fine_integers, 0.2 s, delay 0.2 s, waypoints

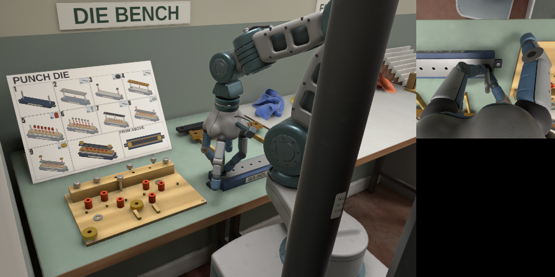R 394 50 55, 0 0 -100, 59 81 0, 5, tips 0 -12 158, 97 0 156, 0 12 158, -97 0 156. Base. Camera -296 411 514, 81 -37 -44, -40 -92 4
39414,5030,5452,9688,29871,14,509,0,-1249,15807,9722,0,15572,0,1160,15767,-9735,0,15552,0,0,0

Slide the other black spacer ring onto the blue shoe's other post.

39211,5082,5144,9721,29873,-2,15796,0,-8721,15997,9422,0,15772,0,9033,15919,-9335,0,15752,5,0,-1
